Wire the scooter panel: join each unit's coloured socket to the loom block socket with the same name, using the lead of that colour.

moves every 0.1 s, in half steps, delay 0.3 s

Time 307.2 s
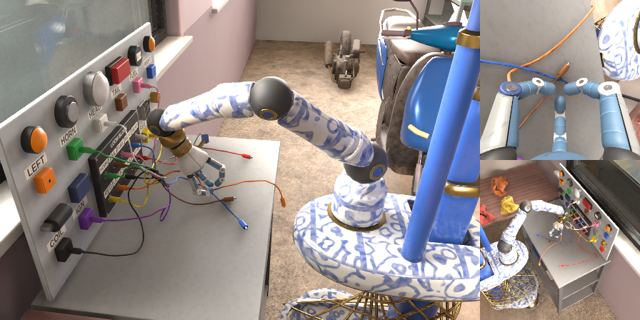C531 R484670499553584502546473415015t500485632i513508632m486508632e519586466

hold
hold
hold
hold
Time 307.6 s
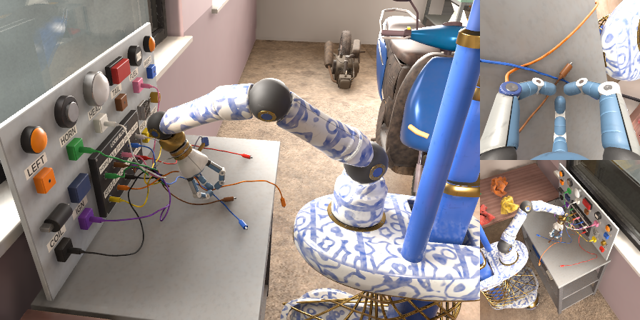C531 R484671499553585502546473415015t500485632i513508632m486508632e519586466

R509514499500498500500
R516526497502496501500
R518532496502494501500
R514532496
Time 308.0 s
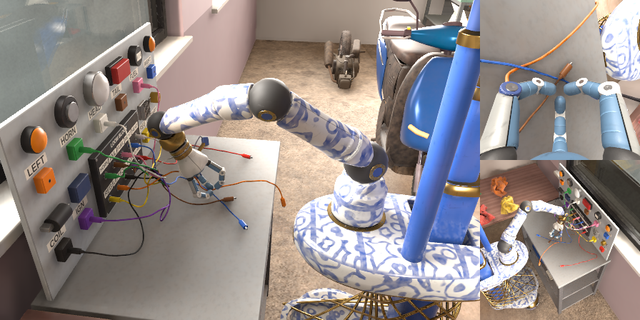C531 R484671499553585502546473415015t500485632i513508632m486508632e519586466

R507528498
R503520499
R500512500
R502508501
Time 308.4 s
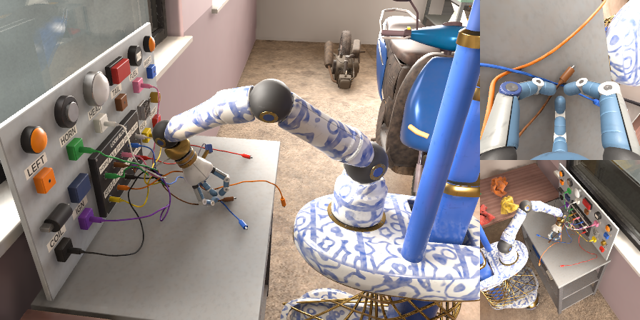C531 R488678498553585504548474416015t500485632i513508632m486508632e519586464

R511504504
R521506505t500502500i498499500m501498500e507494492
R518508504t500504500i496497500m503497500
R508510501t500504500
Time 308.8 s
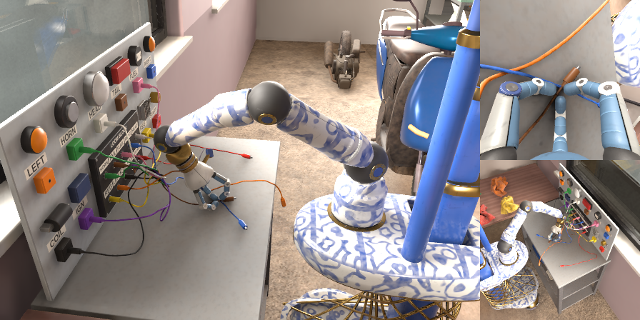C531 R488680498553585504549474417014t500485632i513508632m487509632e519587464

R504512501t500504501i496498501m503497501
R504512501t500504501i497498502m502497501
R504512501t500504501i497499501m502497501
Rt500504501i496498501m502496501
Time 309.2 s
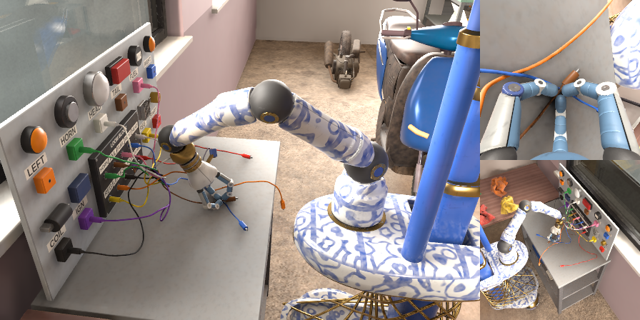C531 R490681499552585504549474416006t500489632i509505631m491507632e519586463

Rt500504500m503496500
R504510499t500499500i500499500m503495500
R506504500m504495500
R506496500t500505497i493496495m505495495
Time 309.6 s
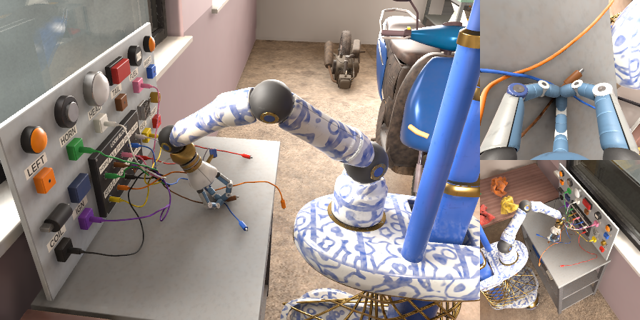C531 R490681499552585504549474416000t500493633i507504633m494506633e519586463

R504486501t500510494i488494491m510493490
R501478503t500513492i486493489m513491487
R500472500t500508495i490495493m508493492
R500470500t500506496i493496495m507493493
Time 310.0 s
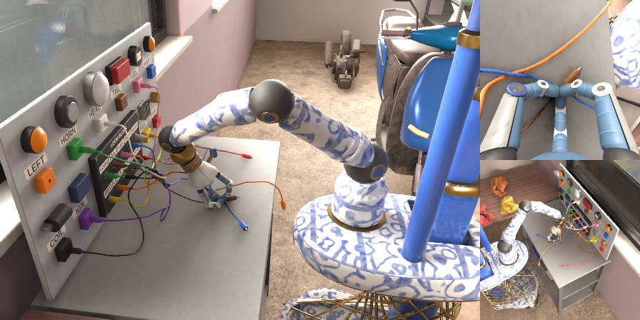C531 R491680499553585504549474417000t500492633i507503632m495505634e520585463

R500468500
R500470500
R500482500
hold
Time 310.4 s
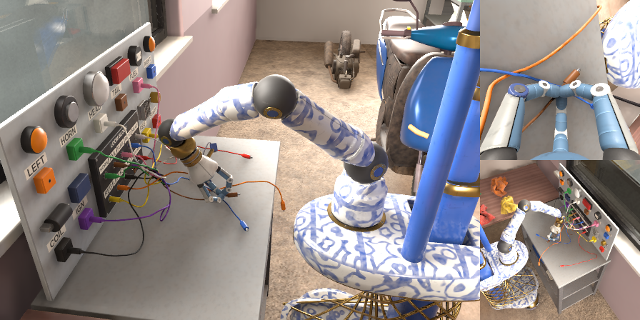C531 R491674499553585504549474416000t500493633i506503632m495506633e522582464

hold
hold
hold
hold
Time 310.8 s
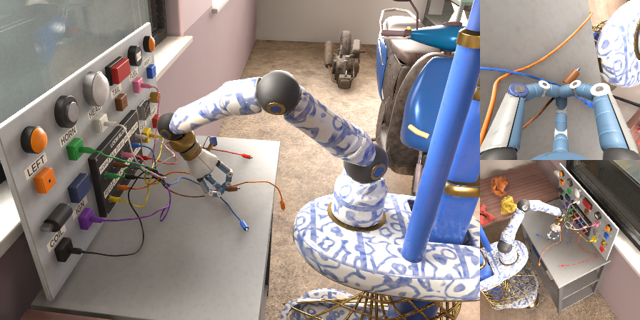C531 R491671499553585504549474417000t500493633i506503632m495506633e523581464

hold
hold
hold
hold
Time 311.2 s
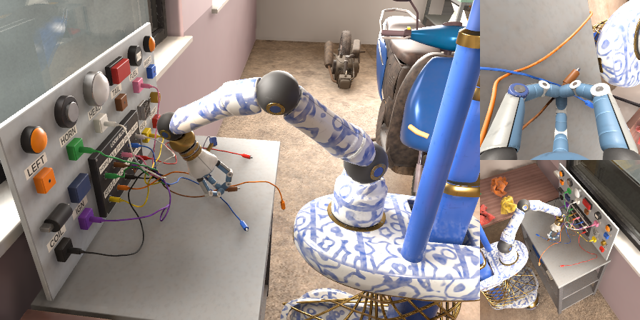C531 R491671499553585504549474417000t500493633i506503632m495506633e523581464

hold
hold
hold
R500498500
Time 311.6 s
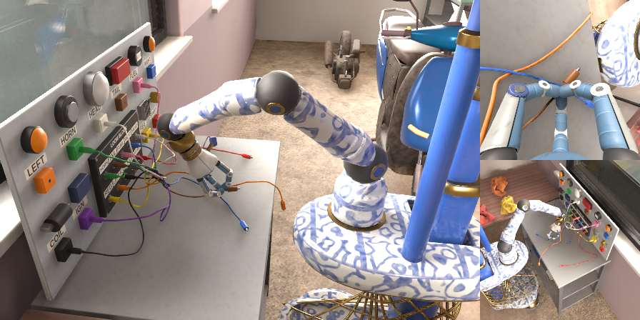C531 R491671499553585504548474417000t500493633i506503632m495506633e523582464

R496494494500504500500
R489488490501510503500e498504495
R482486485502530505500e494506498
R477486481504550506500
